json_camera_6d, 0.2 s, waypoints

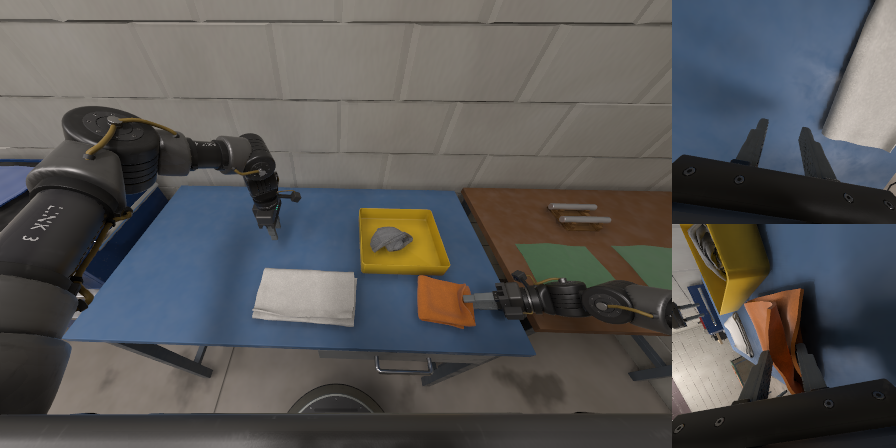R 386 226 647, -80 24 55, 55 65 53, 32. L -199 23 741, 0 67 74, -1 74 -67, 40. Base. Head 0 48. Camera 1515, 0 -67 -74
{"right": {"position": [0.386, 0.226, 0.647], "rotation": [0.229, -0.724, 0.650, 0.549, 0.648, 0.528], "gripper": 0.032}, "left": {"position": [-0.199, 0.023, 0.741], "rotation": [1.000, 0.007, -0.009, -0.011, 0.739, -0.674], "gripper": 0.040}, "base": [0.000, 0.000, 0.000], "head": [-0.001, 0.837]}

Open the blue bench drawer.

{"right": {"position": [0.403, 0.221, 0.636], "rotation": [0.229, -0.727, 0.648, 0.591, 0.632, 0.501], "gripper": 0.032}, "left": {"position": [-0.199, 0.023, 0.741], "rotation": [1.000, 0.007, -0.009, -0.011, 0.739, -0.674], "gripper": 0.040}, "base": [0.000, 0.000, 0.000], "head": [-0.001, 0.837]}
